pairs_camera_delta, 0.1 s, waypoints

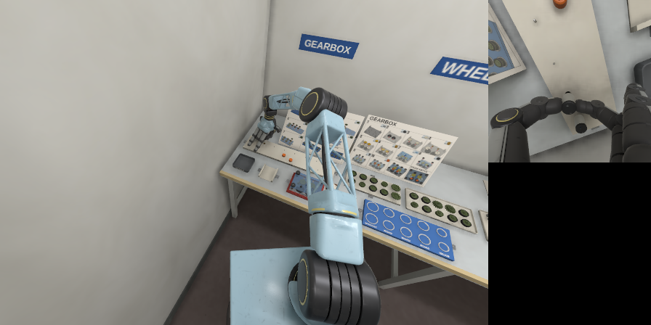R 136 -147 1271, -6 66 75, -77 44 -46, 17, tips 0 -23 157, 30 108 171, 0 18 159, -30 107 171. Base. Camera 930, 0 -63 -78

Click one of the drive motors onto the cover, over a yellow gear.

position x=+2 y=-9 z=-16 rotation rx=-0.4 ry=+0.5 rz=-0.2 grip=-15 thumb thumb_x=+0 thumb_y=+14 thumb_z=-7 index index_x=+0 index_y=+0 index_z=+0 middle middle_x=+0 middle_y=-22 middle_z=-12 ring ring_x=+0 ring_y=+1 ring_z=-1 | base forward=+0 left=+0 turn_left=+0.0
